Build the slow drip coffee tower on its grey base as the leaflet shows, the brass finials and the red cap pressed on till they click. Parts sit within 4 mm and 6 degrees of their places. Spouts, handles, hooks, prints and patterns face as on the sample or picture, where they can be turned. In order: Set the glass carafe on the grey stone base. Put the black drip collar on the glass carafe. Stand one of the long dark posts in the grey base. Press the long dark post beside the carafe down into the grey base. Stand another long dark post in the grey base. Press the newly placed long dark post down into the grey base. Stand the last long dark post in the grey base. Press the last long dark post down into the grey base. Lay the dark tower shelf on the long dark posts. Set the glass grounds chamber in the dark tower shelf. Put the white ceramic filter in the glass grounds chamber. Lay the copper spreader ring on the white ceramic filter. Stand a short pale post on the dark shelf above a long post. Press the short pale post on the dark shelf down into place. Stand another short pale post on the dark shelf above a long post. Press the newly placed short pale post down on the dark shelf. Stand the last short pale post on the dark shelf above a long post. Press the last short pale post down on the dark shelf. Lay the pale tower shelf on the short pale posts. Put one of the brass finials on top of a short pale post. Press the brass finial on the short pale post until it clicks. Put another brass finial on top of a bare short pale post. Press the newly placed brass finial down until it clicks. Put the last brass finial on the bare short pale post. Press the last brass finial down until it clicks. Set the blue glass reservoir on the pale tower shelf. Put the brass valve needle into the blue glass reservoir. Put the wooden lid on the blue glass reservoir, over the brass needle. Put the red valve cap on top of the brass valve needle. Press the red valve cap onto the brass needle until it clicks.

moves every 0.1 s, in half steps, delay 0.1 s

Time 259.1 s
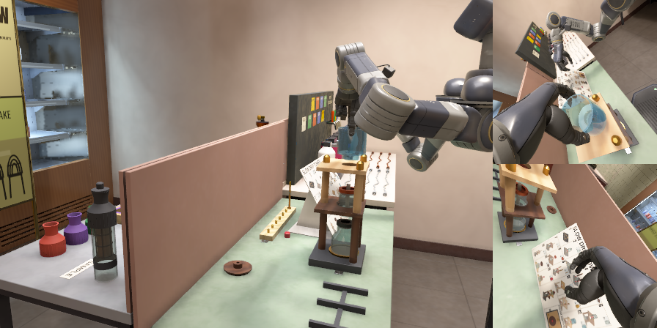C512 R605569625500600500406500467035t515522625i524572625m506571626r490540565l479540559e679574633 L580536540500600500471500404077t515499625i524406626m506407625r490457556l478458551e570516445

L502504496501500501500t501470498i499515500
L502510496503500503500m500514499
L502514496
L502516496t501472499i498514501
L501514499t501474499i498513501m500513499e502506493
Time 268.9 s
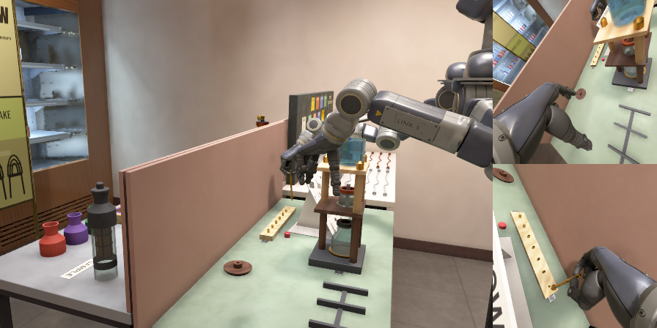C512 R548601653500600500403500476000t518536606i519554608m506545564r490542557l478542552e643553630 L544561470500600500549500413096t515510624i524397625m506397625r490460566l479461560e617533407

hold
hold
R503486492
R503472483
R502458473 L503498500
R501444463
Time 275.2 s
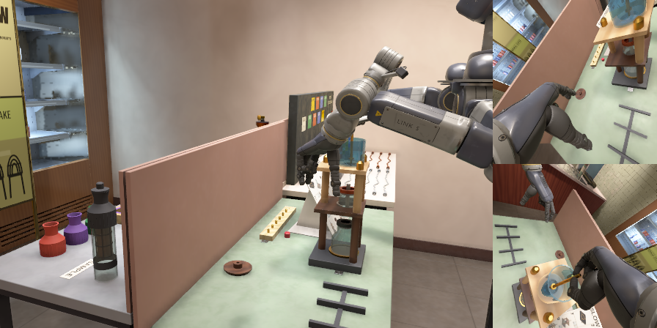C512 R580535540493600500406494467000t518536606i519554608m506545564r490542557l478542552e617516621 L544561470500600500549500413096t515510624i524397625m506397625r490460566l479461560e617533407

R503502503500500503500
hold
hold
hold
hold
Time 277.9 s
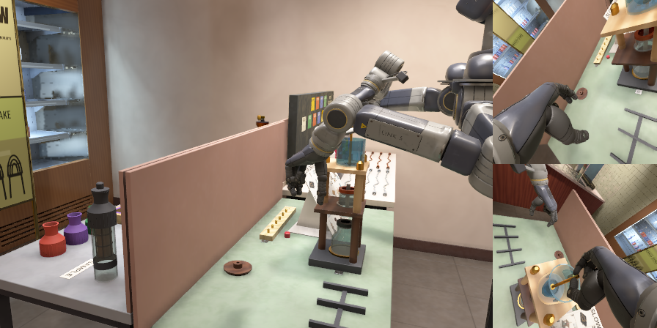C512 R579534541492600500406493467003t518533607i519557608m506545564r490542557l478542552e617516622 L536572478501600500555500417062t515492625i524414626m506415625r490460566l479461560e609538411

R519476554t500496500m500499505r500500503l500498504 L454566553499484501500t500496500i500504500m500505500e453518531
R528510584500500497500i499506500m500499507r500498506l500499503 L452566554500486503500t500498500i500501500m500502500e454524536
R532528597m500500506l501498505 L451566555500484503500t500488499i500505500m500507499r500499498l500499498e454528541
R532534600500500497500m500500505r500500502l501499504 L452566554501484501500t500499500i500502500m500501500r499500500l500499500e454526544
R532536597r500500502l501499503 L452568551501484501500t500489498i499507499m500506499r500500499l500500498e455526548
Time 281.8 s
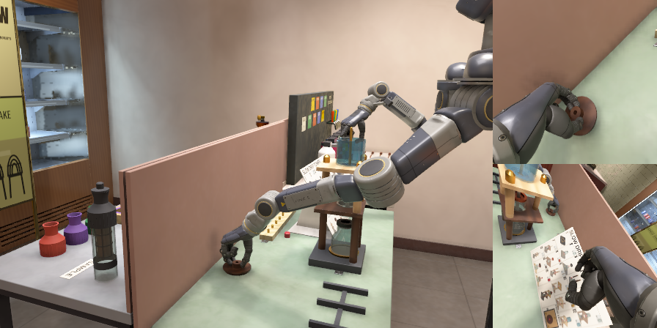C512 R605561625500600500406500467011t518529607i518565608m506543574r490540566l478539559e691555636 L495636519500600500584500447021t516469622i523433624m506432624r490460564l479461558e577557463

Lt499512502i500494501l500500502
Lt500506501
Lt500496501i500502501m500503501
Lt500494500i500504500m500504500
Lt500494500i500505500m500505500
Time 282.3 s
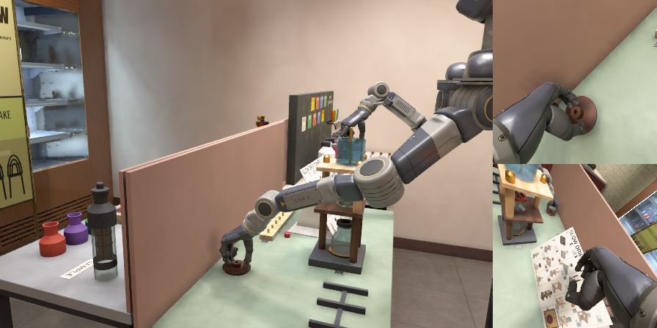C512 R605561625500600500406500467011t518529607i518565608m506543574r490540566l478539559e690555636 L495635519500600500584500447030t515476625i523430626m506430626r490460566l479461560e577557463

Lm500501500
Lt500494499i500503500m500503499r500500499l500500499
Lt501488497i500505499m500505498r500500497l500500497
L501498499t501485496i499507498m500507497l501500497
L501486499t501492498i499504499m500503499r500500497e494490494
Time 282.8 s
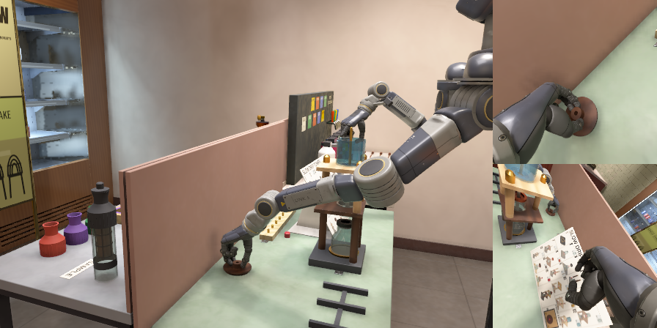C512 R605561625500600500406500467011t518529607i518565608m506543574r490540566l478539559e690555636 L495635519501600500584500446020t515469624i524434625m506434625r490460563l479461557e577557463

L501472499t500492498i499505499m500505499r500500497l501499498
L503458500l501499498
L507448502500502500500r500500497l500500498
L515436513500508500500t501491498r500500497l500500498
L525424523500514500500t501490497m500505498l500500498e494474473
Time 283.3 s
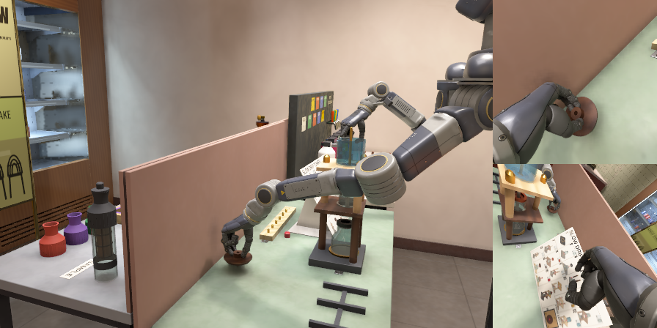C512 R605561625500600500406500467011t518529607i518565608m506543574r490540566l478539559e691555636 L497624521500600500583500444020t515470624i523434625m506434625r490460560l479460554e576553457

L536416532500520500500t501488497i500506498m500506498r500499497l500499498e491470473
L542414538500522500500t501487496i499507498l500499498e491470479
L543414542500522500500m500507497e489468488
L543414542501524499500r500499499l500499499e486466494
L544416541501524499500t502487496l500499499
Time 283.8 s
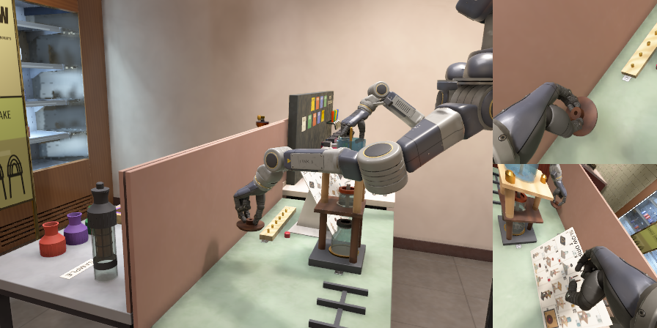C512 R605561625500600500406500467011t518529607i518565608m506543574r490540566l478539559e691555636 L507600531500600500570500428019t515469624i523435625m506434625r490459557l478459552e574544451

L544416541500524500500
L542414541500524500500r499499499
L543414542501524499500e481460512
L544414541501524499500e480456517
L547414538500522500500e483460517
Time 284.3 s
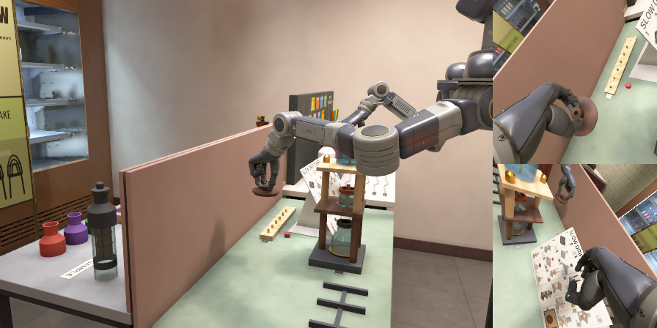C512 R605561625500600500406500467011t518529607i518565608m506543574r490540566l478539559e690555636 L519577543500600500551500414019t516469624i523435625m506435625r490458556l478458551e569534452

L550416532500522500500e484462518
L556418527500524500500e487464515
L562420518500524500500e491466508
L565422513501524499500e493466507
L569424506501524499500e494466506
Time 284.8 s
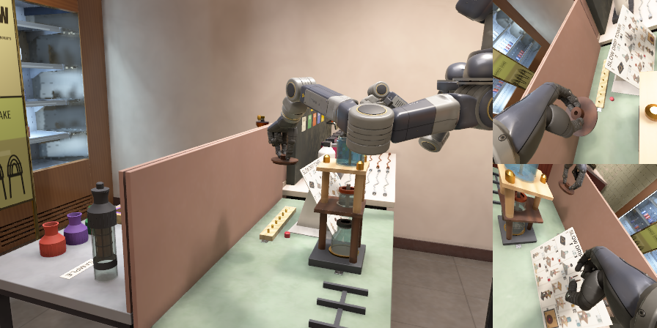C512 R605561625500600500406500467011t518529607i518565608m506543574r490540566l478539559e691555636 L535554550500600500531500405019t516469624i523435625m506435625r490458556l478458551e567524454

L575426500499524499500e496466501
L575428497499524499500
L575428497501524499500
L575428497501524499500
L574430496500522500500e497464511
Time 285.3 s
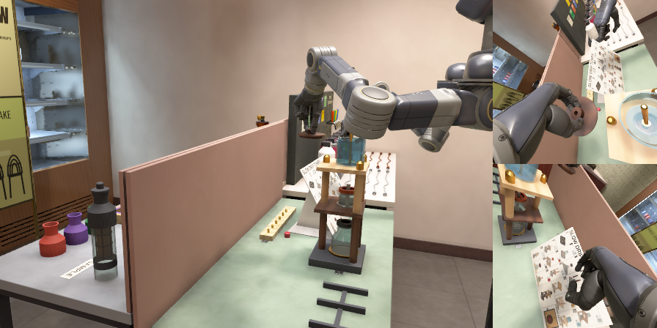C512 R605561625500600500406500467011t518529607i518565608m506543574r490540566l478539559e690555636 L556534550500600500508500400019t516469624i523435625m506435625r490458556l478458551e566515455

L568436496500520500500e498462510
L561446497499518499500
L550468497499516499500
L537488498501512499500
L520506498501506499500
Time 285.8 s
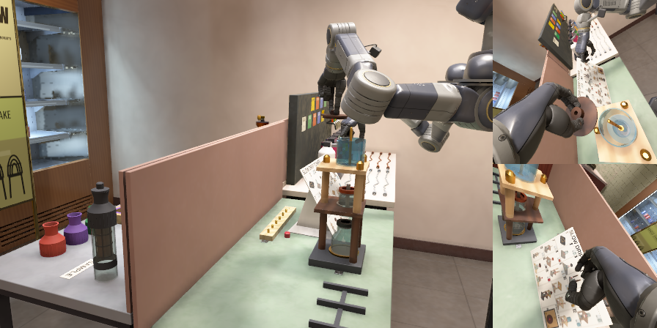C512 R605561625500600500406500467011t518529607i518565608m506543574r490540566l478539559e690555636 L571522550500600500491500400019t516469624i523435625m506435625r490458556l478458551e565509457

L509514497
L503510497t500486496m500506498r500499500
Lt500489497i500505499m500505499
Lt500491498i500504499m500504499
hold
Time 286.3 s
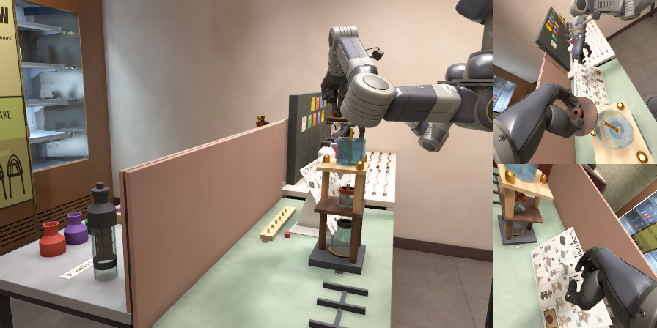C512 R605561625500600500406500467011t518529607i518565608m506543574r490540566l478539559e690555636 L572524550500600500491500400020t515469624i524435625m506434625r490457556l478458551e565511457

Lt500492498
hold
Lt501492498
Lt501493498m500504499
Li499503499
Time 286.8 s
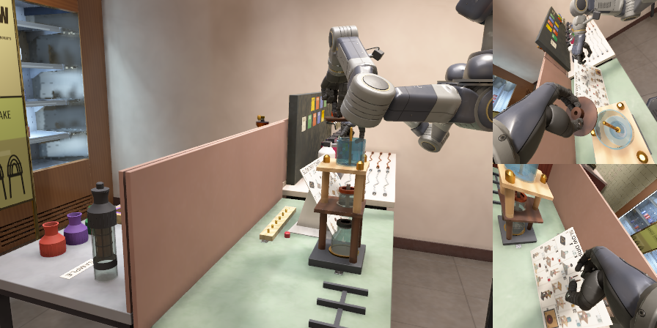C512 R605561625500600500406500467011t518529607i518565608m506543574r490540566l478539559e690555636 L572524550500600500491500400020t515470624i524435625m506434625r490457556l478458551e565511457

hold
L503500497
L509500489t501492498i499504499
L516502482m500505498
L522504476t501491498
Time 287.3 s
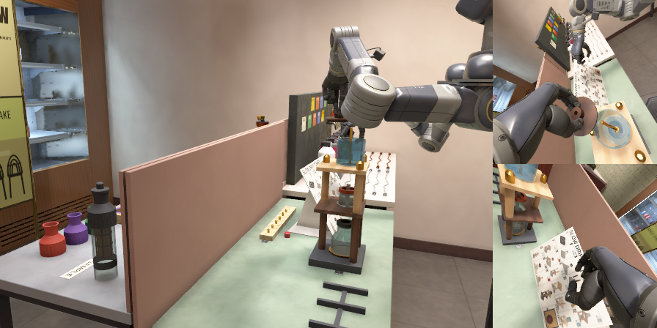C512 R605561625500600500406500467011t518529607i518565608m506543574r490540566l478539559e690555636 L573525548500600500491500400020t515470624i523434625m506434625r490457556l478458551e566511455

L523504472e508502476
L523502472500500503500
L523504475
L520508478
L516512482
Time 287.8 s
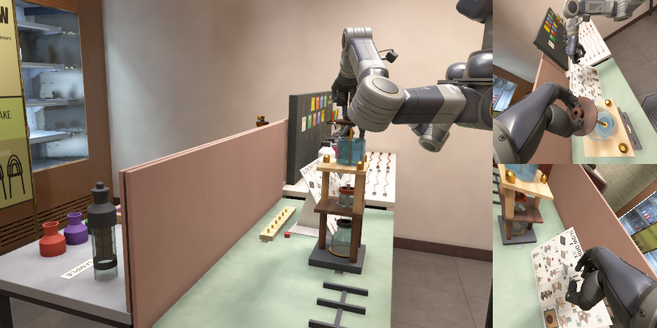C512 R605561625500600500406500467011t518529607i518565608m506543574r490540566l478539559e690555636 L579527542499600500491500400020t515470624i523434625m506434625r490457556l478458551e568513449

L509512489
L503510497
L503514497
L503518494
L503524492
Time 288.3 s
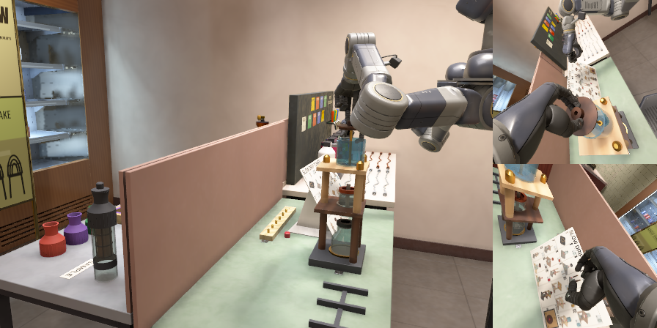C512 R605561625500600500406500467011t518529607i518565608m506543574r490540566l478539559e690555636 L580531540499600500491500400020t515470624i523434625m506434625r490457556l478458551e569516447

L502530490
L503530492e507514487
L503522494
L502516496
L501512499
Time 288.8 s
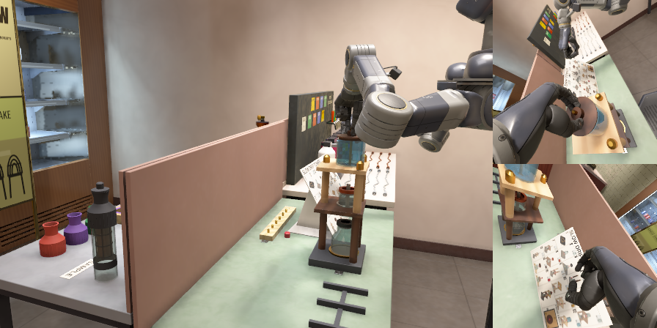C512 R605561625500600500406500467011t518529607i518565608m506543574r490540566l478539559e690555636 L580538539499600500491500400020t515470624i523434625m506434625r490457556l478458551e570520444

L501508499
hold
hold
L503498497t501496499i500502500m500502499
L501496499t500499500i500500501m500501500
L501486499t500502500i500499500m500499500
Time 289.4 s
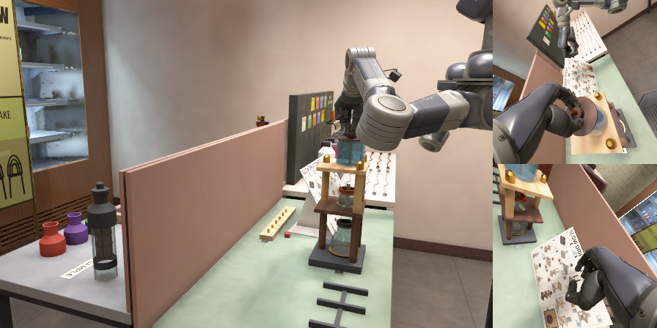C512 R605561625500600500406500467011t518529607i518565608m506543574r490540566l478539559e690555636 L580538539499600500491500400022t515471624i524434626m506433625r490457556l478458551e570521444

L501474499t500503500i500497500m500497500
L503466497t500504500i500496499m500496500
L503462497t500508500i500492500m500492500r500501502l500501501
L500458500500502500500t500508500i500494500m500494500r500502504l500500503
L491460503501504501500r500501503l500501503
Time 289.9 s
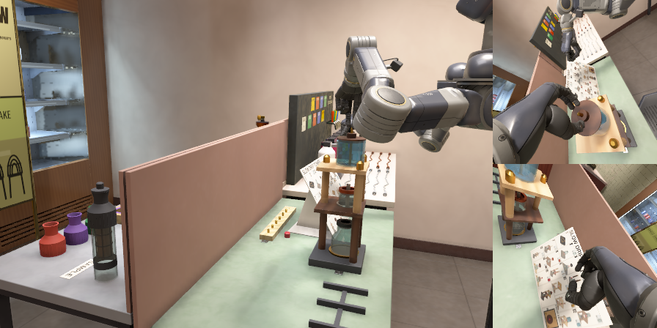C512 R605561625500600500406500467011t518529607i518565608m506543574r490540566l478539559e690555636 L580529539499600500490500400037t515478624i524426625m506426625r490458558l478459552e569516446

L473488512503510506500t500503500r500501506l501502506e494496514
L450524523504516510500e494522514
L437548527507520513500r500501505l500500503e495542515
L433560528508524514500r500500502l500500502e497548520
L434566527507524516500r500500502e498548521
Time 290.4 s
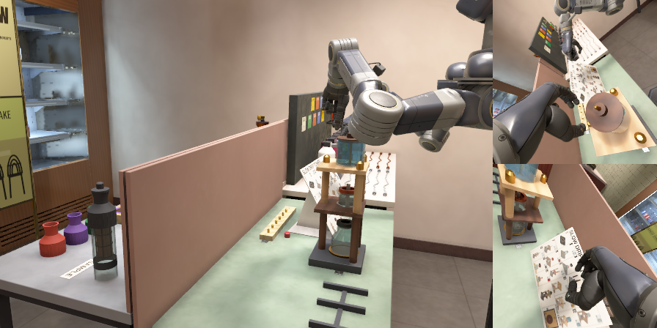C512 R605561625500600500406500467011t518529607i518565608m506543574r490540566l478539559e690555636 L566536546490599506474503403040t515481624i524425625m506425625r490460565l478460558e567522451

L439568525507522516500e499546523
L443572524508522514500e502548520
L449578521508524514500e505548517
L457584516507524516500e508548517
L464588515507524516500e511550514
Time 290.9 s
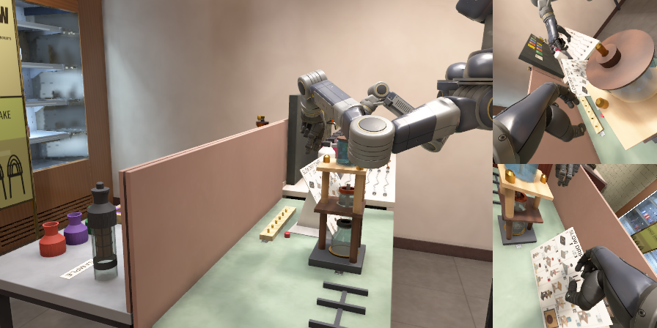C512 R605561625500600500406500467011t518529607i518565608m506543574r490540566l478539559e690555636 L550558553479597515453504412040t515481624i524425625m506425625r490460566l478461559e569535456

L473592512508524514500e514550512
L477594508508522514500
L480590505505522514500
L483584505504520513500
L486570505505516511500
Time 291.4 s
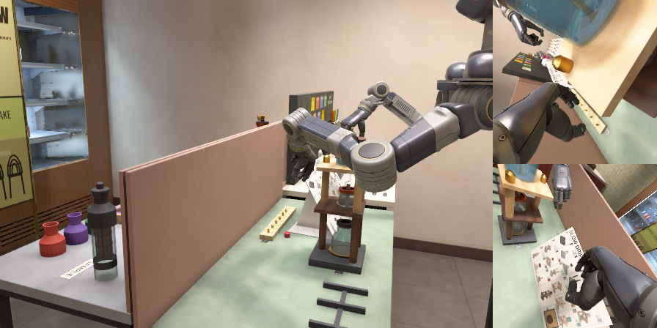C512 R605561625500600500406500467011t518529607i518565608m506543574r490540566l478539559e690555636 L542586557472592527434501425040t515481624i524425625m506425625r490460566l478460559e573549459

L489556503505514509500e510520510
L493538501503510506500
L496524501501506504500
L499512499
hold
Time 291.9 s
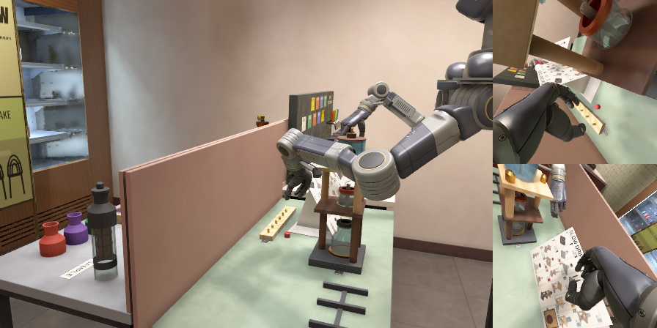C512 R605561625500600500406500467011t518529607i518565608m506543574r490540566l478539559e691555636 L540594557470590531429500430040t515481624i524425625m506425625r490460566l478461559e575553461

hold
hold
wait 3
B504501500
B513504501
B524507502
